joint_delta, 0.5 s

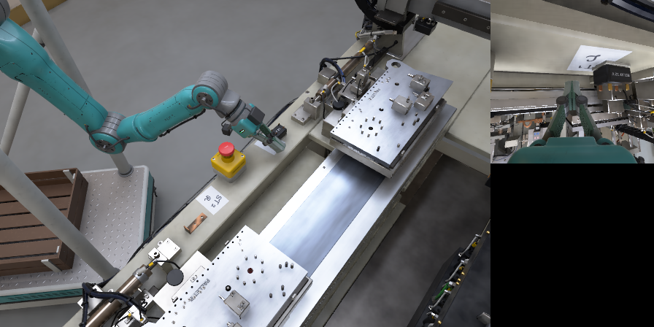R joints 14 20 108 -10 -78 10, 971 -208 34, 69 -34 -64, 45 89 0, 0. Camera 884 -825 834, 0 58 -81, 99 -8 -6

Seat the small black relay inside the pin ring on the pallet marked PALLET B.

R407545501321396665563
